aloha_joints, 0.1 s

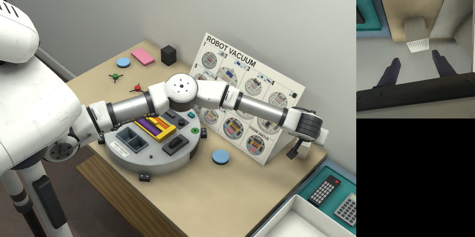R joints 19 100 112 49 107 76 91, 887 -413 909, 59 17 -79, -28 96 -1, 67. Torso joints 605. Base. Camera -35 -748 1906, 49 50 -72, 71 -70 0
[0.327, 1.737, 1.954, 0.849, 1.861, 1.327, 1.597, 0.61, 0.605, 0.000, 0.000, 0.000]

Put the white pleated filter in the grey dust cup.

[0.325, 1.733, 1.960, 0.852, 1.871, 1.317, 1.591, 0.61, 0.605, 0.000, 0.000, 0.000]
